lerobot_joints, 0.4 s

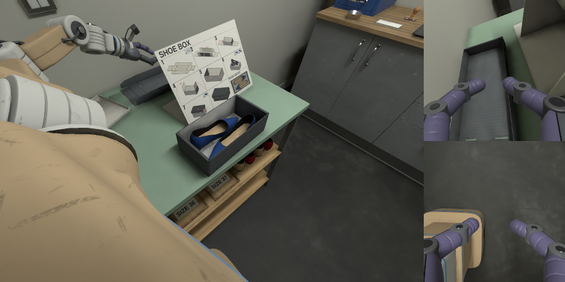R joints 118 52 -117 115 -72 2 -118, 400 -340 963, 20 0 -98, 0 -100 0, 36, tips 0 -26 146, 0 26 146. L joints 132 106 -124 66 -38 13 134, 381 779 1002, 83 18 -53, 0 -94 -33, 20, tips 0 18 146, 0 -18 146. Torso joints 507. Base. Head 49 50. Camera 69 61 1372, 42 49 -77, 76 -65 0
{"right_j1.pos": 117.6, "right_j2.pos": 51.7, "right_j3.pos": -117.1, "right_j4.pos": 115.3, "right_j5.pos": -72.1, "right_j6.pos": 2.1, "right_j7.pos": -118.3, "right_grip.pos": 28, "right_thumb_x.pos": 0.0, "right_thumb_y.pos": -26.2, "right_thumb_z.pos": 145.7, "right_index_x.pos": 0.0, "right_index_y.pos": 25.9, "right_index_z.pos": 146.5, "left_j1.pos": 132.1, "left_j2.pos": 105.8, "left_j3.pos": -123.8, "left_j4.pos": 66.0, "left_j5.pos": -38.3, "left_j6.pos": 13.3, "left_j7.pos": 133.7, "left_grip.pos": 15, "left_thumb_x.pos": 0.0, "left_thumb_y.pos": 18.0, "left_thumb_z.pos": 145.6, "left_index_x.pos": 0.0, "left_index_y.pos": -18.1, "left_index_z.pos": 146.5, "t1.pos": 506.6, "forward.pos": 0.0, "left.pos": 0.0, "turn_left.pos": 0.0, "pan.pos": 49.4, "tilt.pos": 49.9}

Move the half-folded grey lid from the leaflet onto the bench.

{"right_j1.pos": 117.7, "right_j2.pos": 51.9, "right_j3.pos": -117.0, "right_j4.pos": 115.7, "right_j5.pos": -72.2, "right_j6.pos": 2.0, "right_j7.pos": -118.1, "right_grip.pos": 28, "right_thumb_x.pos": 0.0, "right_thumb_y.pos": -26.3, "right_thumb_z.pos": 145.7, "right_index_x.pos": 0.0, "right_index_y.pos": 26.0, "right_index_z.pos": 146.4, "left_j1.pos": 133.3, "left_j2.pos": 91.5, "left_j3.pos": -147.3, "left_j4.pos": 55.3, "left_j5.pos": -17.8, "left_j6.pos": 22.2, "left_j7.pos": 151.6, "left_grip.pos": 16, "left_thumb_x.pos": 0.0, "left_thumb_y.pos": 18.1, "left_thumb_z.pos": 145.6, "left_index_x.pos": 0.0, "left_index_y.pos": -17.3, "left_index_z.pos": 146.4, "t1.pos": 506.6, "forward.pos": 0.0, "left.pos": 0.0, "turn_left.pos": 0.0, "pan.pos": 49.4, "tilt.pos": 49.9}
